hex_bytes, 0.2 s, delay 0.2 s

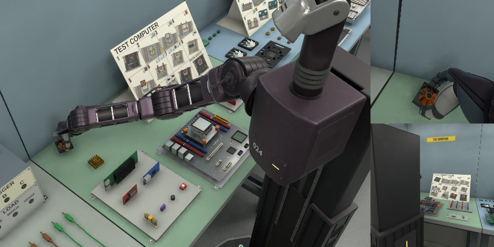R -409 1012 885, -22 97 -14, -52 0 85, 45, tips 13 10 104, 19 68 105, 5 68 105, -8 34 52, -17 33 47. Base. Camera 1043, 0 72 70, 100 0 0

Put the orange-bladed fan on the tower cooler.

80961675A90B80C4589FD8008008008008008008008008008017FF7EE7FF8017F4800800800
